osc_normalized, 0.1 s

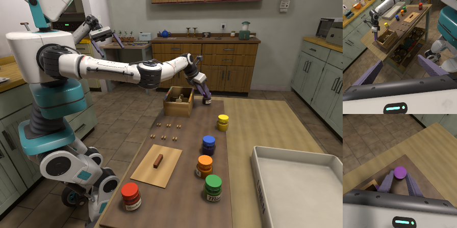R 715 -343 83, 57 -7 -82, -11 -99 0, 44. L 421 181 296, 9 -76 -65, -97 7 -22, 128. Base. Camera -61 -994 503, 55 69 -48, 77 -63 -2

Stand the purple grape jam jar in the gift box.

[-0.014, 0.016, 0.108, 0.000, 0.000, 0.000, 0.42, 0.000, 0.000, 0.000, 0.000, 0.000, 0.000, -1.00, 0.000, 0.000, 0.000]
